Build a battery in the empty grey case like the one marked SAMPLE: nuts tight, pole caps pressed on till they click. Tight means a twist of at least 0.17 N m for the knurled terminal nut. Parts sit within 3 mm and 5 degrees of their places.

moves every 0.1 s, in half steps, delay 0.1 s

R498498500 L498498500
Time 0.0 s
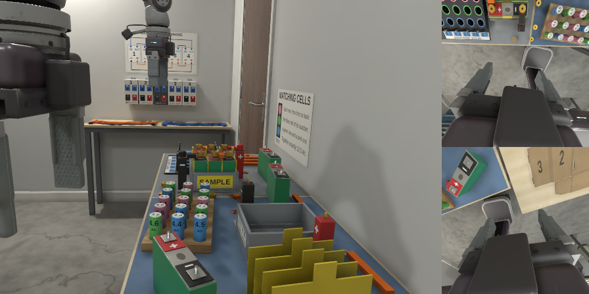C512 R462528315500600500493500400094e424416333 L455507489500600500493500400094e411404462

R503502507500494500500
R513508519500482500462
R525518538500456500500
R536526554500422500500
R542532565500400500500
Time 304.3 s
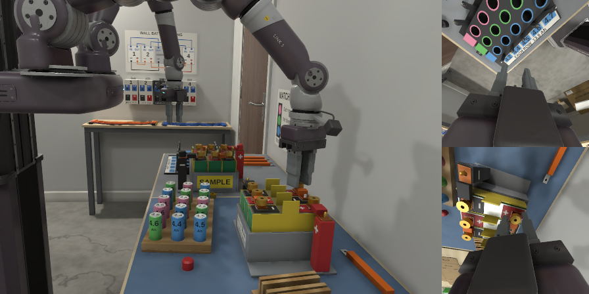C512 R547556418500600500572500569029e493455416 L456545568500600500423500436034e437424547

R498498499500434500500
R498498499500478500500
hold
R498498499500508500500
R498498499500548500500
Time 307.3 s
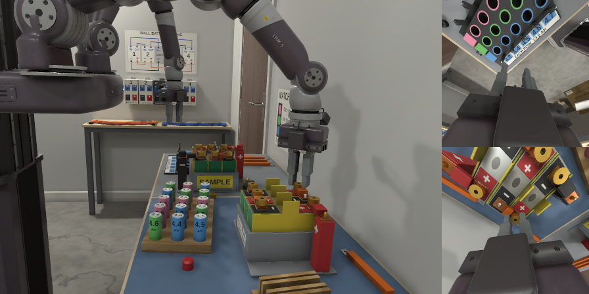C512 R547556418500600500430500571020e493455416 L456545569500600500423500436034e437424547

R498500499500566500500
R496500498500524500500
hold
hold
R496500498500500500510
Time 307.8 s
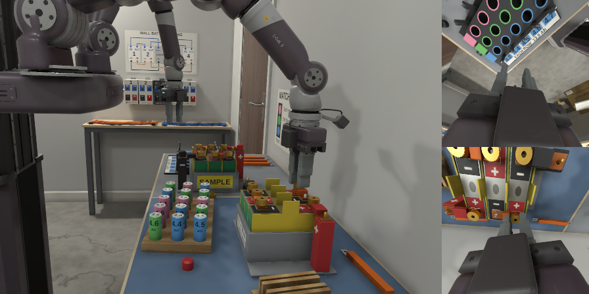C512 R547556418500600500463500593020e493455416 L456545569500600500423500436034e437424547

R498500499500500500509
R499498497500492500500
R499496497500452500500
R498494499500410500500
R498496499500392500500
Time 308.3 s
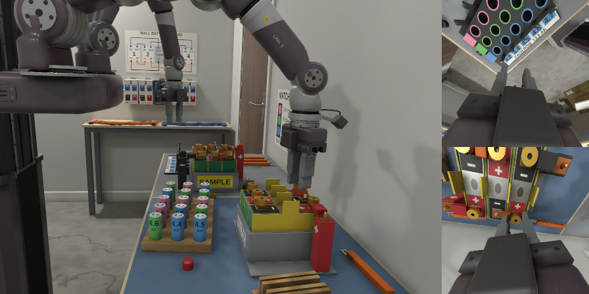C512 R547556417500600500441500581029e493455416 L456545568500600500423500436034e437424547

R498498499500390500500
R498498499500388500500
R498498499502386501500
R498498499502388501500
R499498497500390500500
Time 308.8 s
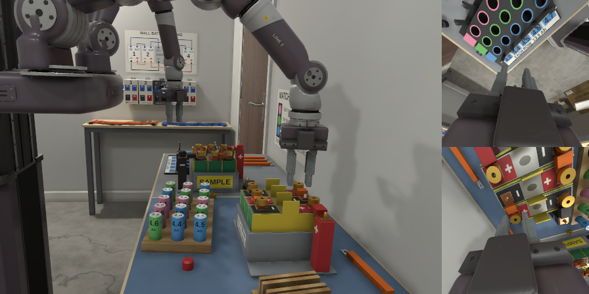C512 R547556418500600500401500490029e493455416 L456545568500600500423500436034e437424547

R498498499500388500500
R498500499500388500500
R498500499500386500500
R498498499500388500500
R498498499500388500500
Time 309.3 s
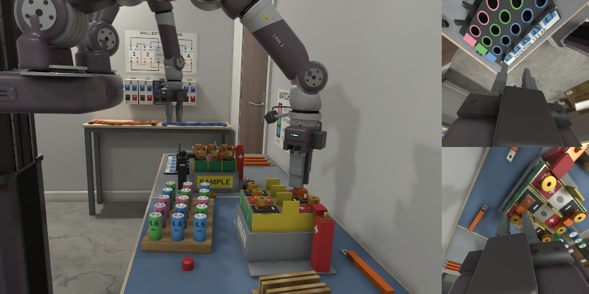C512 R547556418500600500460500408029e493455416 L456545568500600500423500436034e437424547

R498498499500388500500
R498498499500386500500
R498498499500390500500
R497498497500388500500
R497498497500390500500
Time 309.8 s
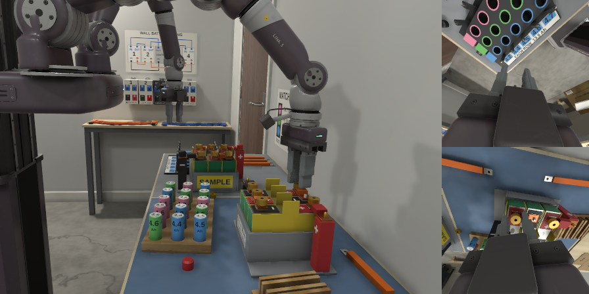C512 R547556418500600500560500420029e493455416 L456545568500600500423500436034e437424547

R498498499500388500500
R498498499500386500500
R498498499500388500500
R498500499500388500500
R498500499500390500500
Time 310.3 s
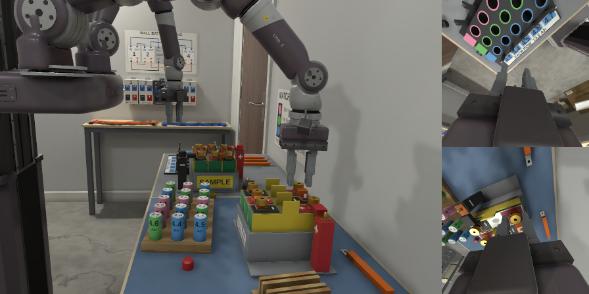C512 R547556418500600500599500514029e493455416 L456545568500600500423500436034e437424547

R498500499500388500500
R498498499500388500500
R498498499500396500472
R498498499501434498500
hold
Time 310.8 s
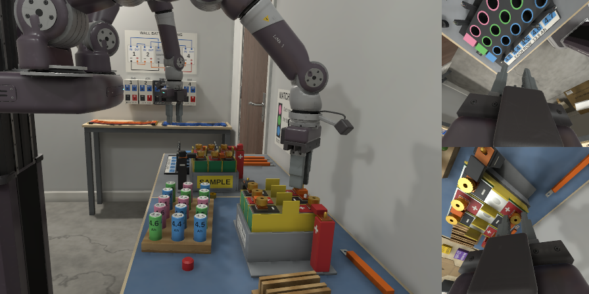C512 R547556418500600500543500590020e493455416 L456545568500600500423500436034e437424547

hold
R498498499500508500500
R498498499500546500500
R498498499500586500500
R498498499500604500500
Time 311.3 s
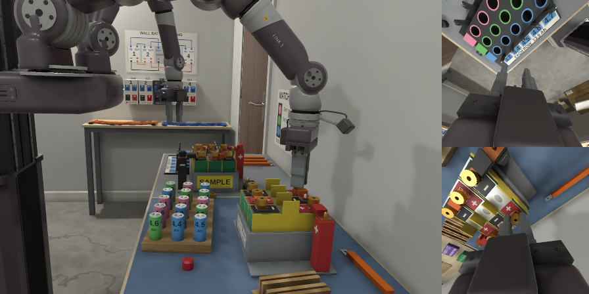C512 R547556418500600500560500580020e493455416 L456545568500600500423500436034e437424547

R498498499500608500500
R498498499500608500500
R498498499500608500500
R498498499500610500500
R498498499500608500500
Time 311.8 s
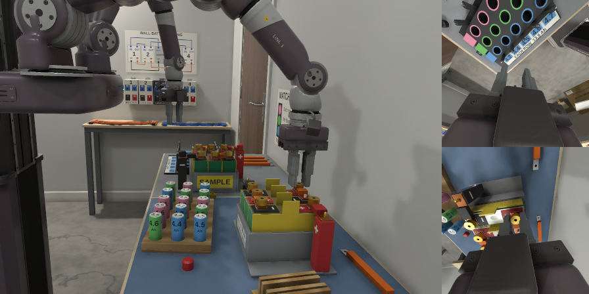C512 R547556418500600500600500491020e493455416 L456545568500600500423500436034e437424547

R498498499500606500500
R498498499500608500500
R498498499501608498500
R498498499501608498500
R498498499500610500500
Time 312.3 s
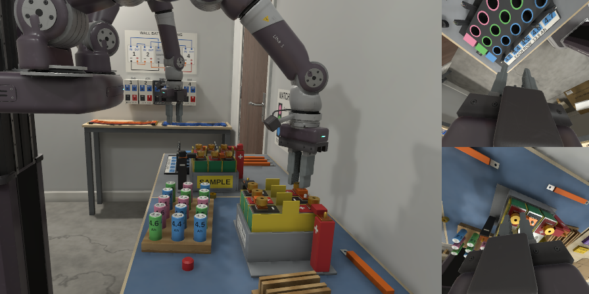C512 R547556418501600500545500411020e493455416 L456545568500600500423500436034e437424547

R498498499500608500500
R498498499500608500500
R498498499500600500500
R498498499500562500500
R498498499500522500500
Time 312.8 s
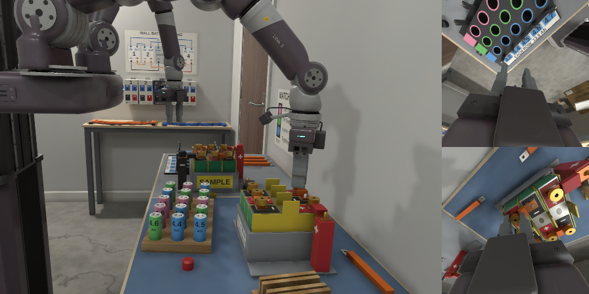C512 R547556418500600500453500412020e493455416 L456545568500600500423500436034e437424547

hold
R498498499500502500500
hold
hold
R498498499500536500500
R498498499500564500500
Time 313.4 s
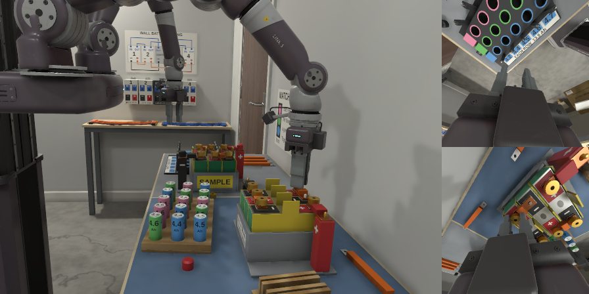C512 R547556418500600500441500419020e493455416 L456545568500600500423500436034e437424547

R498498499500548500500
hold
hold
hold
R498498499500520500500
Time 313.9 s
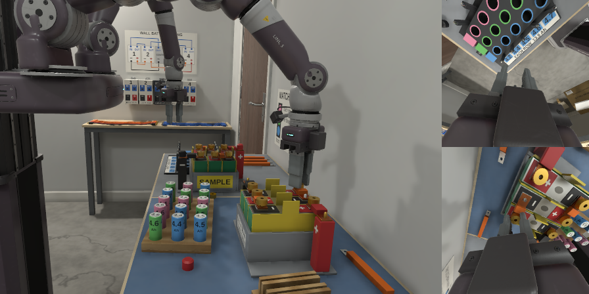C512 R547556418500600500426500433021e493455416 L456545568500600500423500436034e437424547

R498498499500534500510
R498498499500526500500
hold
hold
hold
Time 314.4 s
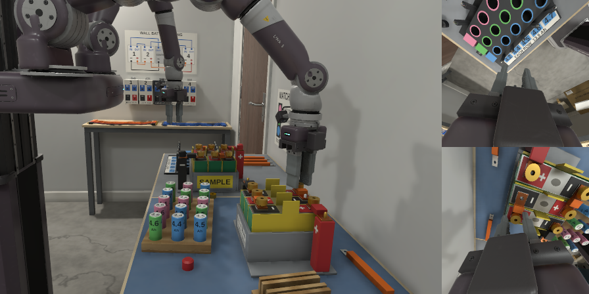C512 R547556418500600500416500446031e493455416 L456545568500600500423500436034e437424547

hold
R496482500
R491464507500492500500
R474458526500466500500
R454462545500436500500
R435474565500408500500
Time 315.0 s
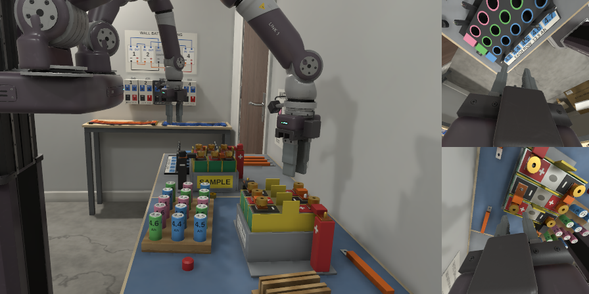C512 R542549423500600500432500427031e489446420 L456545568500600500423500436034e437424547

R420488579500390500500
R413496584499384502500
R416498583501384503500e470466554 Le500500500
R413500584501382503500
R413500584501382503500
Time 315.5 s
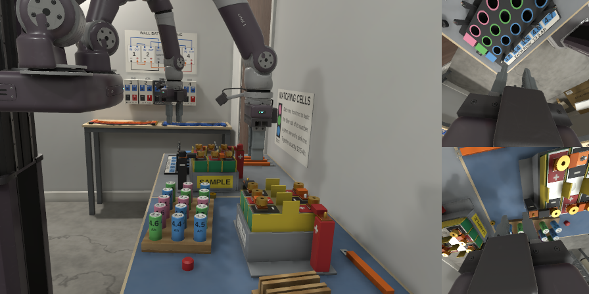C512 R520547446501600500531499405031e480435434 L456545569500600500423500436034e437424547

R413502584501382503500
R417508582502384501500
R428530571502390501500
R440552557499402502500
R461568535501432503500
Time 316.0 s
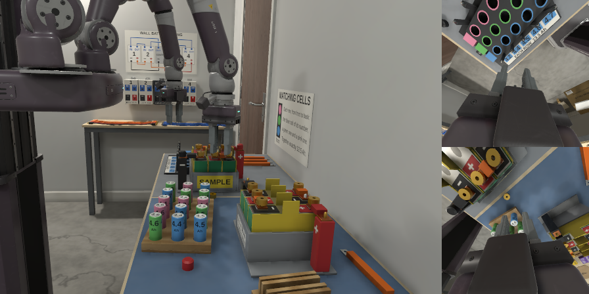C512 R501554467501600499597499478031e472436449 L456545569500600500423500436034e437424547

R479578517502462501500
R491586505
R496588500503496499500
R496568498
R497542497
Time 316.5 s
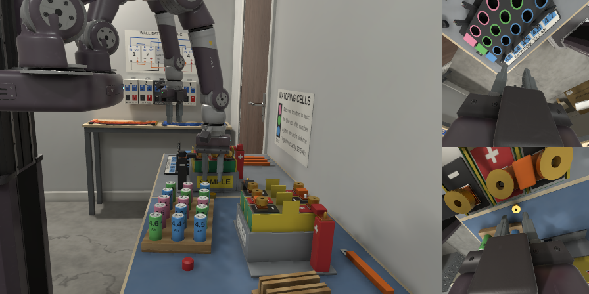C512 R498575470500600500600500495031e476454454 L456545569500600500423500436034e437424547

R499518497
R499504497500500500500
hold
hold
R500512500 Le494504493
R502526501
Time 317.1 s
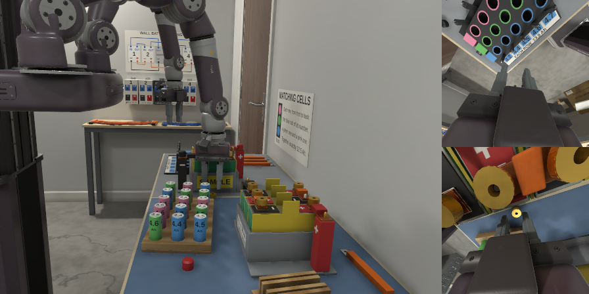C512 R498578469500600500600500495031e477457455 L456545569500600500423500436034e437425546

R503528499
R503522499
R498514499
R498504499
hold
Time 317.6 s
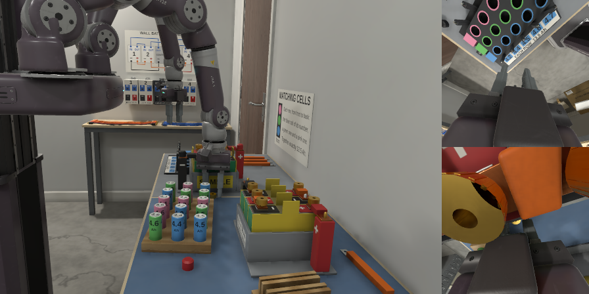C512 R499584470500600500600500495031e478463455 L456545569500600500423500436034e437425546

R497498497500500500470
hold
hold
hold
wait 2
R499482497
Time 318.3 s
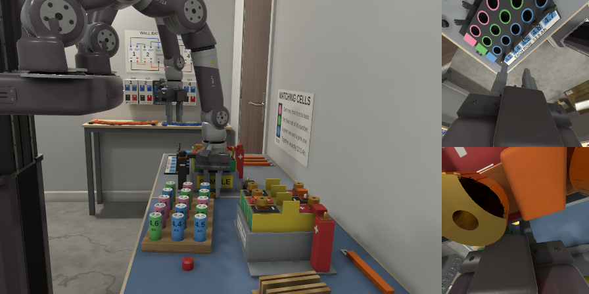C512 R499584470500600500600500495020e478463455 L456545569500600500423500436034e437425546

R501462498
R500432500
R498404499
R499390497500500500500
R503392493500498500500
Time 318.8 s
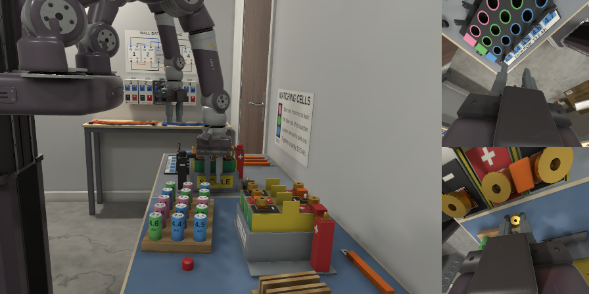C512 R499567470501600500600500495020e473445452 L456545569500600500423500436034e437425546

R516400479499486502500
R527418462499472502500
R545442441500462500500
R562466422500456500500
R571484411498452499500
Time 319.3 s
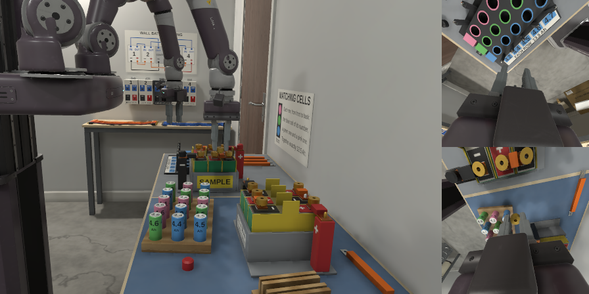C512 R506546460500600501599500517020e473432440 L456545569500600500423500436034e437425546

R574494406498450499500
R574500406498450499500
R574500406499450497500
R574498404499450497500
R574498404499452497500
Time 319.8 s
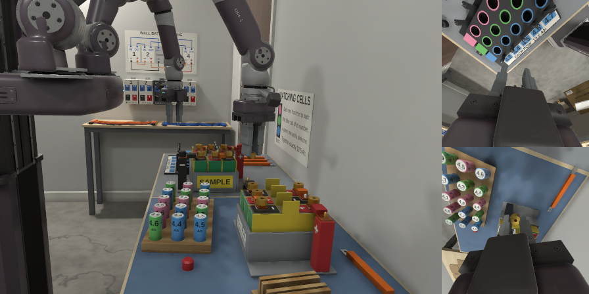C512 R526545435500600501580500560020e482436425 L456545569500600500423500436034e437425546

R574500404499452497500
R574502406499452497500
R564504417498458499500
R552506431498464499500
R532512455499478497500
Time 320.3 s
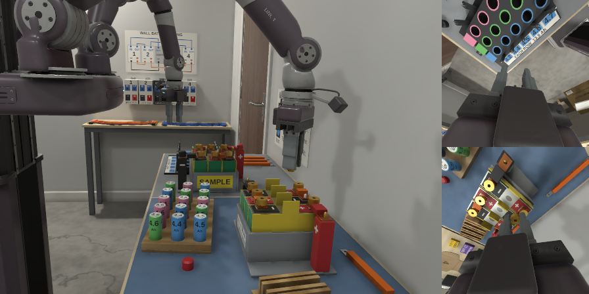C512 R544546412499600500549500587020e491447412 L456545568500600500423500436034e437425546

R517514475499490497500
R507508490
hold
hold
hold
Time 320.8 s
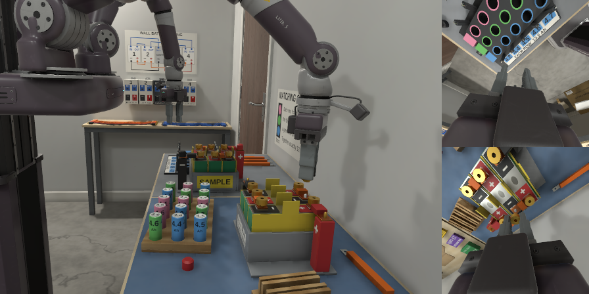C512 R548548407500600500543500590020e492450410 L456545568500600500423500436034e437425546

R498512499
R499524497
R501528498
R498526499
R498522499
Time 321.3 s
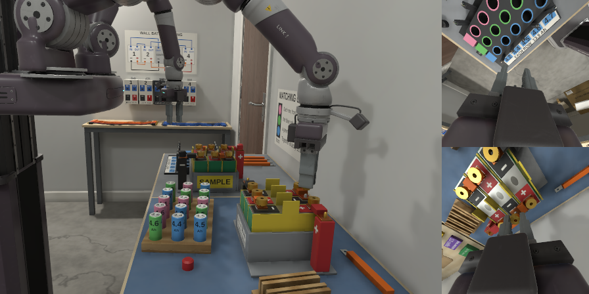C512 R548554407500600500543500590020e493455410 L456545568500600500423500436034e437425546

R498516499
hold
R498502499
hold
hold
R498502499502546501500
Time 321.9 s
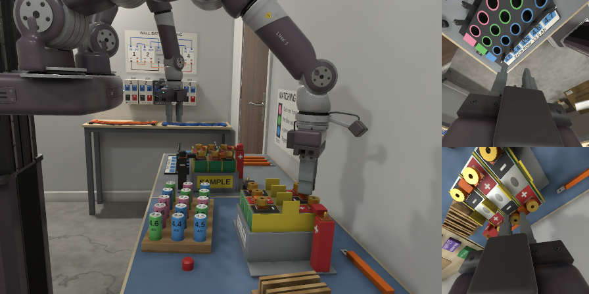C512 R548556407500600499543500590020e494456410 L456545568500600500423500436034e437425546

R498502499502594501500
R498502499500614500500
R498502499500614500500
R498502499500616500500
R498502499500614500500
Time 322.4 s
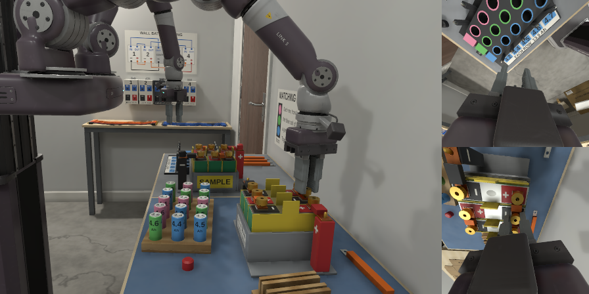C512 R548556407500600500599500516020e494456410 L456545568500600500423500436034e437425546

R498502499500616500500
R498502499500614500500
R498502499500616500500
R498502499500616500500
R498502499500614500500
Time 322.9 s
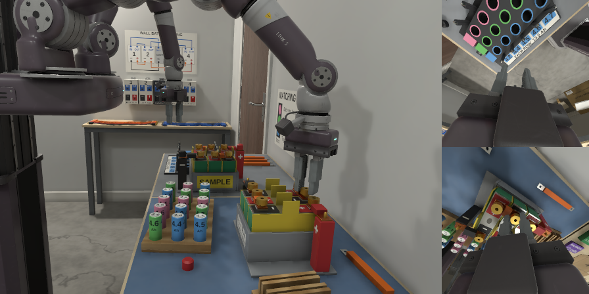C512 R548556407500600500561500420020e494456410 L456545568500600500423500436034e437425546

R498502499500614500500
R498502499500614500500
R498502499500614500500
R498502499500616500500
R498502499500614500500
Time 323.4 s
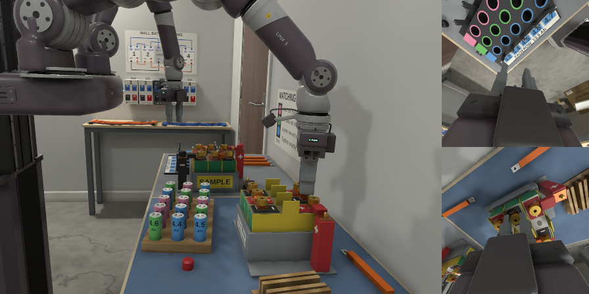C512 R548556407500600500460500408020e494456410 L456545568500600500423500436034e437425546

R498502499500616500500
R498502499500614500500
R498502499500614500500
R498502499500614500500
R498502499500616500500
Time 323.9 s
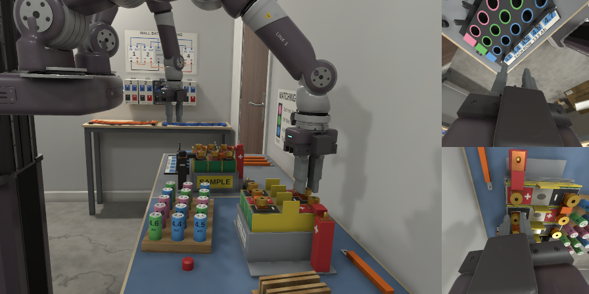C512 R548556407500600500400500490020e494456410 L456545568500600500423500436034e437425546

R498502499500616500500
R498502499500614500500
R498502499500614500500
R498502499500616500500
R498502499500608500500
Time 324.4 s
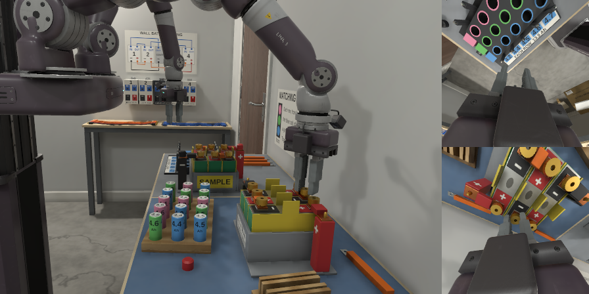C512 R548556407500600500443500582020e494456410 L456545568500600500423500436034e437425546

R498502499500568500500
R498502499500526500500
hold
hold
R498502499502500501510
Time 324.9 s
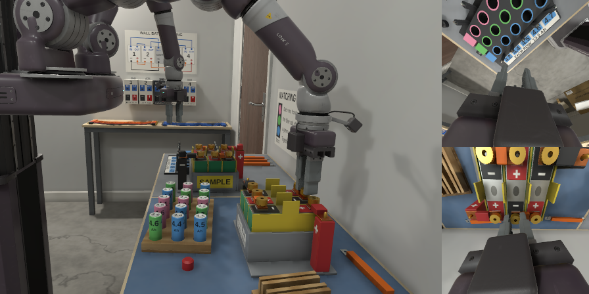C512 R548556407500600499471501596020e494457410 L456545568500600500423500436034e437425546

R498502499502500501508
R498500499501500498500
hold
R496498498500492500500
R496498498500452500500
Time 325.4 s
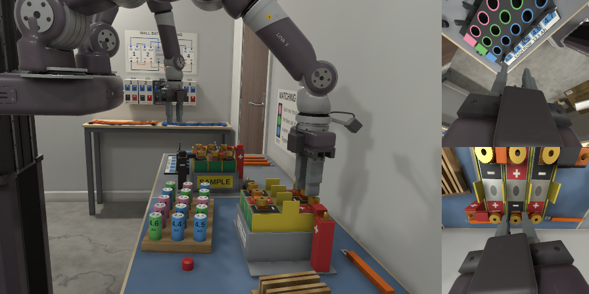C512 R548556407500600500469500595028e494457410 L456545568500600500423500436034e437425546

R498498499500410500500
R498498499500394500500
R498498499500390500500
R498498499500388500500
R498498499500386500500
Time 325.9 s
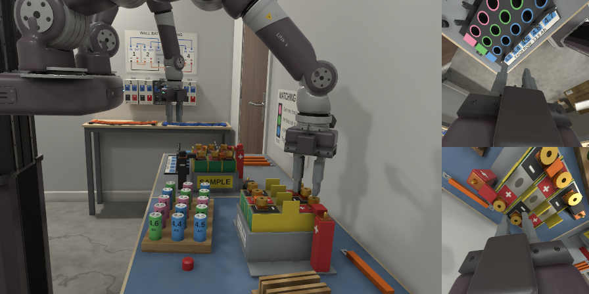C512 R548556407500600500404500529028e494456410 L456545568500600500423500436034e437425546

R498498499500388500500
R498498499500388500500
R498498499500388500500
R498496499500386500500
R498496499500388500500
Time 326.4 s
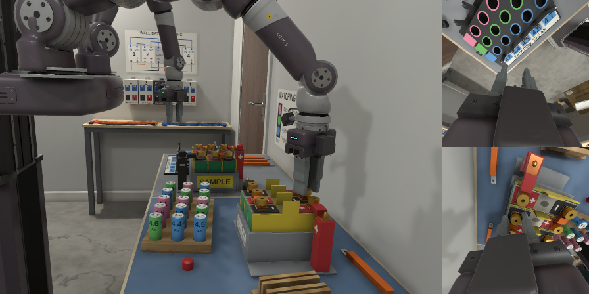C512 R549556407501600500428500430028e494456410 L456545568500600500423500436034e437425546

R496498498500388500500
R496498498500388500500
R498498499500388500500
R500498500500388500500
R498498499500386500500
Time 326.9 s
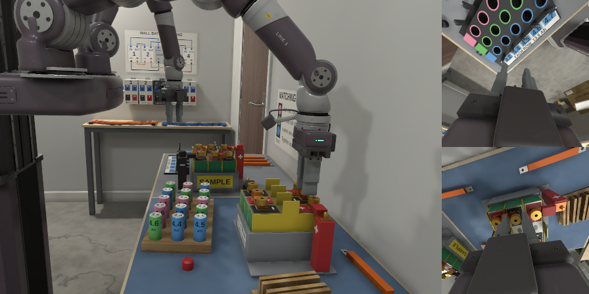C512 R548556407500600500526500403028e494456410 L456545568500600500423500436034e437425546

R498498499500388500500
R498498499500388500500
R498498499500386500500
R496498498500386500500
R498498499500388500500
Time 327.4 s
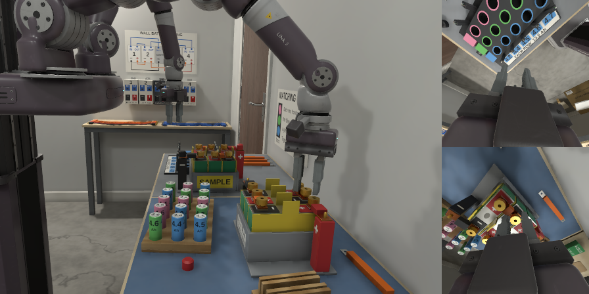C512 R548556407500600500597500476028e494456410 L456545568500600500423500436034e437425546

R498498499500388500500
R498498499501388498500
R498498499501396498472
R498498499500436500500
R498498499500476500500
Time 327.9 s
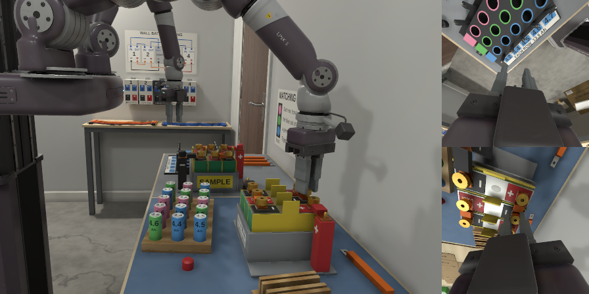C512 R548556407500600500579500561020e494456410 L456545568500600500423500436034e437425546

hold
R498498499500508500500
R498498499498548499500
R498498499498590499500
R498498499500610500500
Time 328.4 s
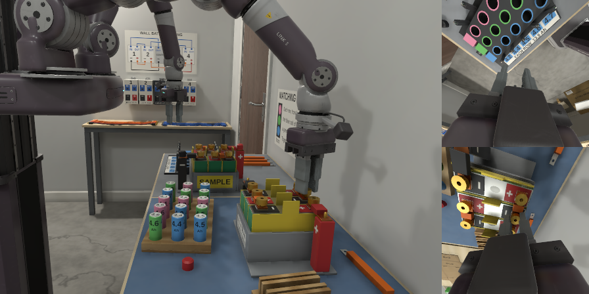C512 R548556407500600500594500533020e493456410 L456545568500600500423500436034e437425546

R498498499500612500500
R498498499500614500500
R498498499500612500500
R500498500500612500500
R500498500500612500500
